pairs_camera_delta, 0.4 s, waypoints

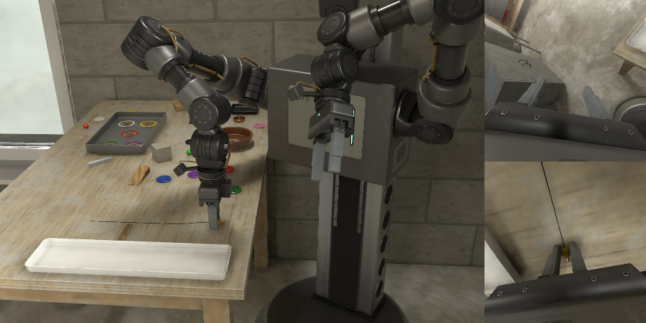R -69 150 1312, 3 91 42, 12 -42 90, 19. L 157 17 989, -13 96 -25, -24 21 95, 72. Base. Camera 703, -3 -90 -43

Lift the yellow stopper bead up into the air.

R: position x=-1 y=-6 z=-3 rotation rx=-0.3 ry=-0.6 rz=+0.0 grip=-19 | L: position x=-2 y=-1 z=+0 rotation rx=-0.5 ry=+0.7 rz=+0.2 | base forward=+0 left=+0 turn_left=+0.0
